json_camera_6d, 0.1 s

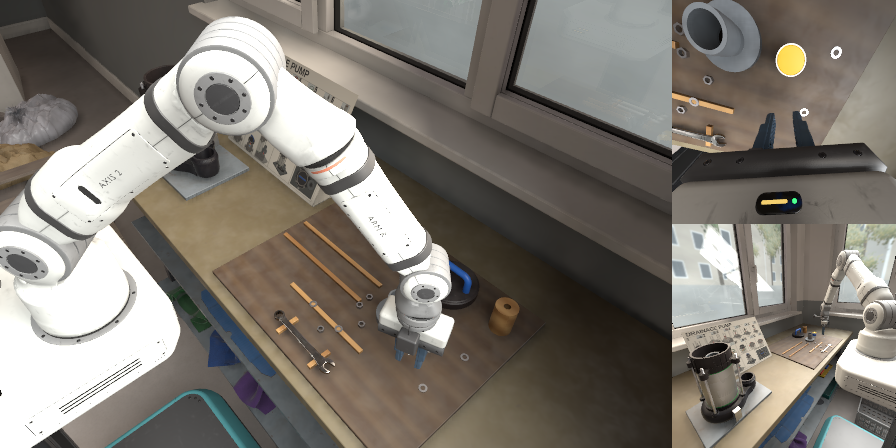R 129 232 836, 1 73 69, 89 30 -34, 24. Base. Camera 809, -1 -73 -68
{"arm": {"position": [0.129, 0.232, 0.836], "rotation": [0.453, -0.617, 0.644, 0.892, 0.304, -0.336], "gripper": 0.024}, "base": [0.000, 0.000, 0.000]}

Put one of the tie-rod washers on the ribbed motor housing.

{"arm": {"position": [0.150, 0.260, 0.829], "rotation": [0.437, -0.619, 0.653, 0.899, 0.285, -0.332], "gripper": 0.024}, "base": [0.000, 0.000, 0.000]}
